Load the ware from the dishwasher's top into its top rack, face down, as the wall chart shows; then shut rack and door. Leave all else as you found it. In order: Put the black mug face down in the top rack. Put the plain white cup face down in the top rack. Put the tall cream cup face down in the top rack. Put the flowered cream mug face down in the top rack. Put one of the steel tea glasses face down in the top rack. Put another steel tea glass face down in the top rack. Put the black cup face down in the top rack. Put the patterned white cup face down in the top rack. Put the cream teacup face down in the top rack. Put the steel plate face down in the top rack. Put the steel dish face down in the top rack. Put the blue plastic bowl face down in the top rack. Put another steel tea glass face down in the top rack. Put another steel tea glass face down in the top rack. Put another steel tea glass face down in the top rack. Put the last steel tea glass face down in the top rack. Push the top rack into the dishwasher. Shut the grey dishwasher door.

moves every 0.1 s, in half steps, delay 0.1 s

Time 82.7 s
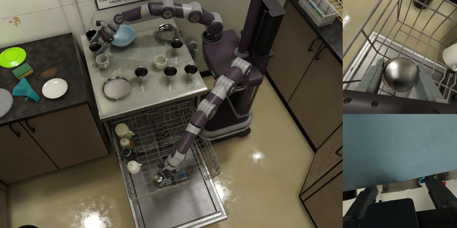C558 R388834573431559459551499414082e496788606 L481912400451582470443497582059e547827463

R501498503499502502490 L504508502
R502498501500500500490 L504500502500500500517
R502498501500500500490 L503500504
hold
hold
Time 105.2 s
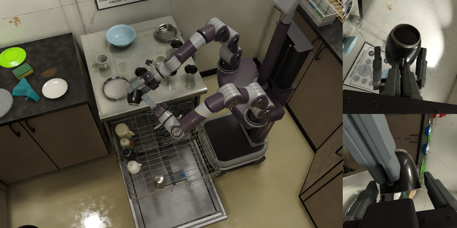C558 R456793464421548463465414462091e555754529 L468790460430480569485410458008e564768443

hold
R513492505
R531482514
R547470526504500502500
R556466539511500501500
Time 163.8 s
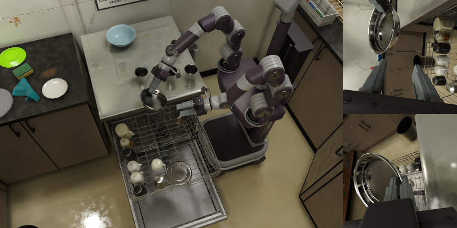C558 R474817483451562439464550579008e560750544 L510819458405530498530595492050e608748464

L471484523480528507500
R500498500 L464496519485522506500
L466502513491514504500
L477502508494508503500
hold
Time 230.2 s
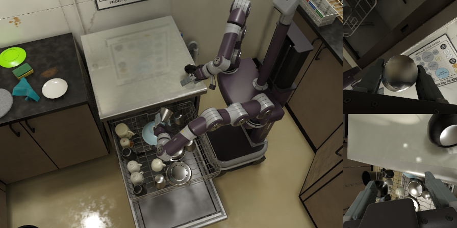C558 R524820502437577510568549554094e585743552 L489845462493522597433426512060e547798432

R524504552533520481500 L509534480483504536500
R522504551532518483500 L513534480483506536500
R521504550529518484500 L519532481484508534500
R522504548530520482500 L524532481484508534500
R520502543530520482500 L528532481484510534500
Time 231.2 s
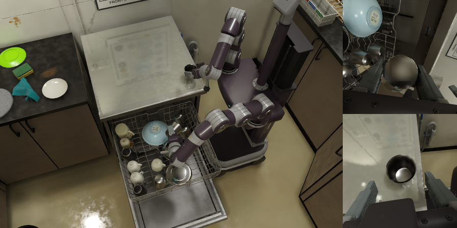C558 R532822522469571564591501542094e578745538 L501864451485544589494410544060e552793426

L543530484486516531500
L544530485486518531500
L543530487486520531500
L545530488486522531500
L545530488487522529500
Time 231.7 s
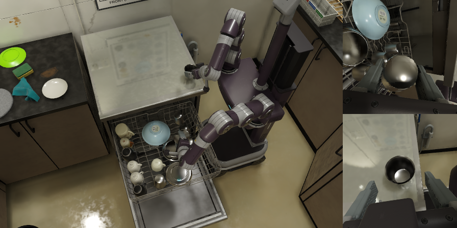C558 R533822522471570565591500541094e577746537 L512873447485552584527420554060e556790423

L545532488485522528500
L543532487485524528500
L542532489486524526500
L541534491486524526500
L540534490484526525500
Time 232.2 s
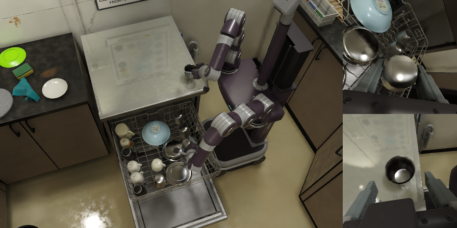C558 R533822522471570565591500541094e577746537 L524882444488559579558439554060e559789420

L537534490484526525500
L536536492485526524500
L532540492485526524500
L527542492485526524500
L522544494485526524500
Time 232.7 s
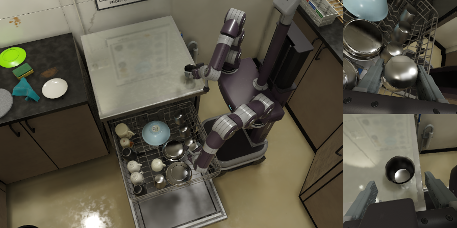C558 R533822522470570565591500541094e577746537 L533893441491568573581463545060e560791417

L516548495484526521500
Re500498500 L509548496486522517500e494528503
L503542499491516513500e494530503
L500530500494508506500
L500512500
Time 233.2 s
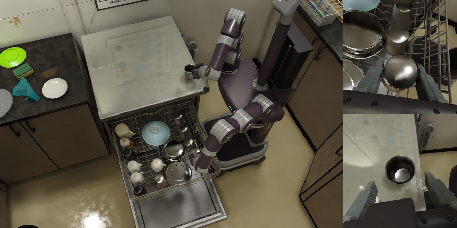C558 R532822522470570565591500541094e577746537 L535905440494575566593481531060e558797416

hold
hold
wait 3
L500496500
hold
hold
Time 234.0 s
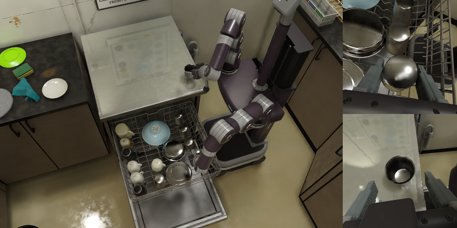C558 R533822522470570565591500541094e577746537 L535906439494575566593481531060e558799416

hold
R496514516 L500512500500498500500
R490528531 L500524500501496498500
R486536538 L498530499
R485534535 L498530499
R487530532502500501500 L500526500
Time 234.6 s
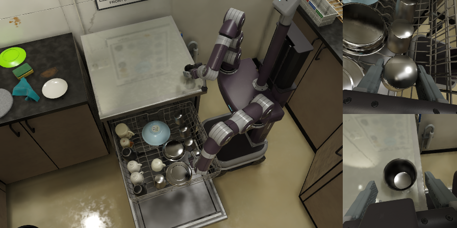C558 R530827527471570565591500541094e576746537 L535911439493575566593480532060e557803415

R490524527 L499520502
R495520522 L499514502
R495516518 L497512501
R498508512
R500502504
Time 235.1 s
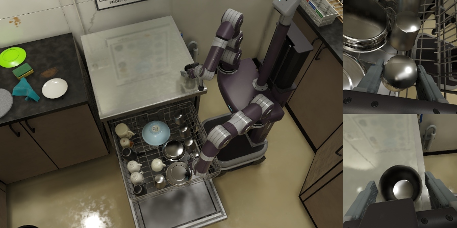C558 R528834534471569566591500541094e573747537 L534916439493575566593480532060e556808414

L502500501
R502498501500500500460
R502498501500500500460
R502500501500500500460
R501500503499500502490
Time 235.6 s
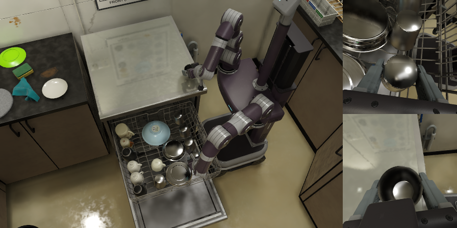C558 R527834534471569566591500541073e573747537 L534917438493575566593480532060e556809414

R501500503500500500490 L502498501499500497516
R501500503500500500490
L501498503500500500500
L501498503
hold
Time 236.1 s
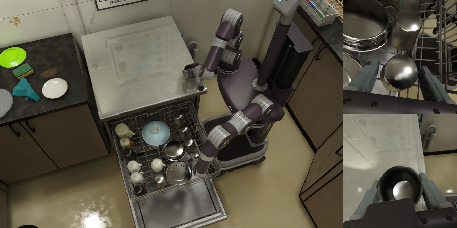C558 R527834534470569566591500541073e573747537 L534917438494575566593480532076e556809414

hold
R501496503 L501496498
R501478503 L502484488
R500456500497500501500 L503468474
R499436490493498501500 L504454463
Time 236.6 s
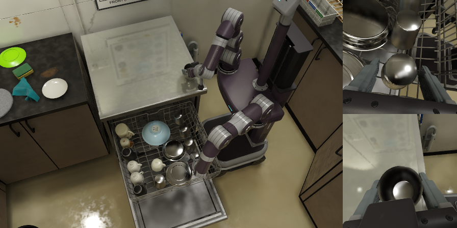C558 R527831534470569566591500541073e574746538 L535915437493575566593480532076e556808414

R493428476488494498500 L503444456502500501506
R479450443480490498500 L500428454511500506500
R468482412476488498500 L493416458521502511500
R465508397475486500500 L485410469528502515500
R464524394475486500500 L477408483532502517500
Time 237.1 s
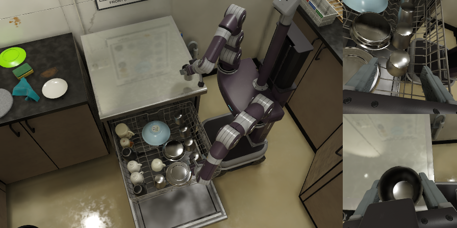C558 R522820519467579552588505547073e577745542 L534897425489568573594483530082e564800409

R465532397477486501500 L472408496532502520500
R466536400477486501500 L469412506532502520500
R468540399476486503500 L467414514535502519500
R470542400476486503500 L465416518535502519500
R471542398476486503500 L464418524535500519500
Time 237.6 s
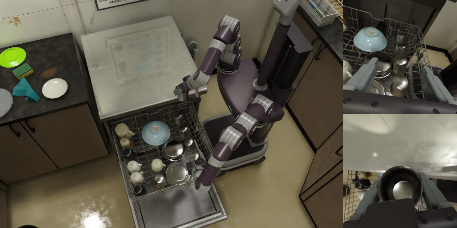C558 R514829491462587531582516555073e570750529 L526874425481542589597492525082e567798407

R471542398476486503500 L463420530535500519500
R473542399475484505500 L464422537535500519500
R475538407472482505500 L463426544533500518500
R483524434477486505500 L465432556534500516500
R491512461482488504500 L467442564533500515500
